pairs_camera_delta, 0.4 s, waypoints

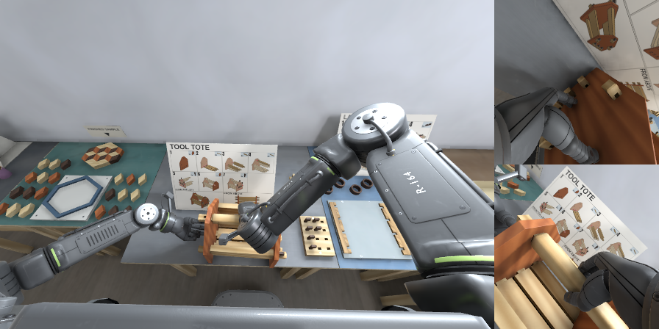R -10 184 579, -4 65 76, -15 -76 64, 11, tips 14 23 104, 20 49 105, 5 45 103, -9 38 48, -18 32 45. L -141 219 628, 100 8 4, 9 -63 -77, 81, tips 13 6 103, 20 -88 105, 5 -90 105, -8 -33 55, -18 -32 49. Base. Camera 737, 0 -63 -78

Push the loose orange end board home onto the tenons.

R: position x=-1 y=+0 z=+0 rotation rx=+0.5 ry=-0.8 rz=+0.8 grip=-11 thumb thumb_x=+1 thumb_y=+32 thumb_z=-13 index index_x=-2 index_y=-13 index_z=-5 middle middle_x=-1 middle_y=-8 middle_z=-5 ring ring_x=+0 ring_y=+0 ring_z=+0 little little_x=+0 little_y=+0 little_z=+0 | L: position x=+3 y=-1 z=-1 rotation rx=+0.1 ry=-0.6 rz=+0.8 thumb thumb_x=+0 thumb_y=+0 thumb_z=+0 index index_x=+0 index_y=-2 index_z=-1 middle middle_x=+0 middle_y=+1 middle_z=+0 ring ring_x=+0 ring_y=+0 ring_z=+0 little little_x=+0 little_y=+0 little_z=+0 | base forward=+0 left=+0 turn_left=+0.0
